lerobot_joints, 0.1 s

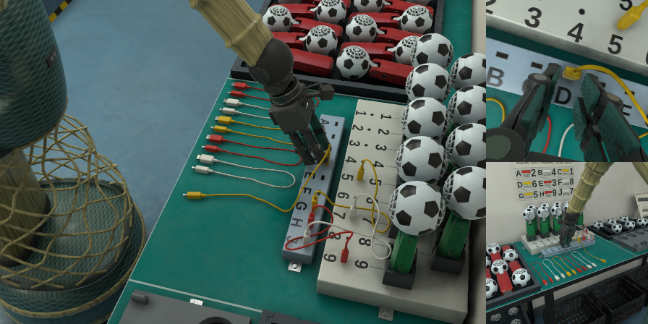R joints 142 -9 -10 103 27 -18 -13, 842 -256 64, 40 -8 -91, -19 -98 0, 27. Torso joints 518. Camera 798 -1071 889, -9 68 -73, 100 8 -5
{"j1.pos": 142.0, "j2.pos": -9.0, "j3.pos": -9.7, "j4.pos": 102.9, "j5.pos": 27.3, "j6.pos": -17.9, "j7.pos": -12.9, "grip.pos": 24, "t1.pos": 517.9}

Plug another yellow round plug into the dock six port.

{"j1.pos": 144.1, "j2.pos": -9.8, "j3.pos": -10.1, "j4.pos": 103.7, "j5.pos": 26.9, "j6.pos": -19.8, "j7.pos": -12.4, "grip.pos": 24, "t1.pos": 518.0}
